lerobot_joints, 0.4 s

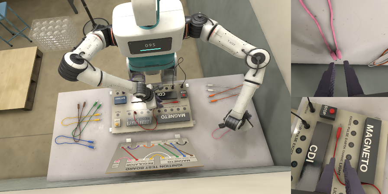R joints 122 11 -133 119 -69 24 169, 340 31 89, -2 38 -93, 100 10 2, 22. L joints 94 46 -128 77 -106 95 -33, 437 532 47, -29 67 -68, -92 -39 0, 21. Torso joints 337. Base. Camera 653 -1 1017, -37 -6 -93, 6 99 -9
{"right_j1.pos": 121.7, "right_j2.pos": 11.3, "right_j3.pos": -132.9, "right_j4.pos": 118.6, "right_j5.pos": -69.2, "right_j6.pos": 24.3, "right_j7.pos": 169.2, "right_grip.pos": 17, "left_j1.pos": 94.3, "left_j2.pos": 46.1, "left_j3.pos": -128.4, "left_j4.pos": 77.4, "left_j5.pos": -106.1, "left_j6.pos": 95.0, "left_j7.pos": -32.8, "left_grip.pos": 17, "t1.pos": 336.7, "forward.pos": 0.0, "left.pos": 0.0, "turn_left.pos": 0.0}

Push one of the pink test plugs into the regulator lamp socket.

{"right_j1.pos": 112.4, "right_j2.pos": 17.0, "right_j3.pos": -134.7, "right_j4.pos": 118.8, "right_j5.pos": -75.1, "right_j6.pos": 2.3, "right_j7.pos": 167.8, "right_grip.pos": 17, "left_j1.pos": 94.3, "left_j2.pos": 46.2, "left_j3.pos": -128.4, "left_j4.pos": 77.4, "left_j5.pos": -106.1, "left_j6.pos": 95.0, "left_j7.pos": -32.7, "left_grip.pos": 17, "t1.pos": 336.8, "forward.pos": 0.0, "left.pos": 0.0, "turn_left.pos": 0.0}
